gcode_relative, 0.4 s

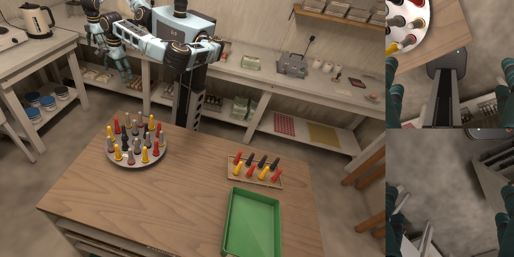R 311 -361 267, 0 0 -100, 0 100 0, 112, tips 19 -66 131, 19 66 131, -19 66 131, -19 -66 131. L 410 -38 292, 0 0 -100, 0 -100 0, 112, tips 19 66 131, 19 -66 131, -19 -66 131, -19 66 131. Base. Camera 892 738 829, -60 -39 -70, -64 76 13

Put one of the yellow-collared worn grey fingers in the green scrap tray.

T1 G91 G1 X-0.1 Y0.4 Z0.1
T2 G91 G1 X0.8 Y5.4 Z-6.5 A0.1 B0.1 C2.0 S92.4
T2 M100 (thumb) 0.0 -12.0 0.0
T2 M100 (index) 0.0 12.0 0.0
T2 M100 (middle) 0.0 12.0 0.0
T2 M100 (ring) 0.0 -12.0 0.0
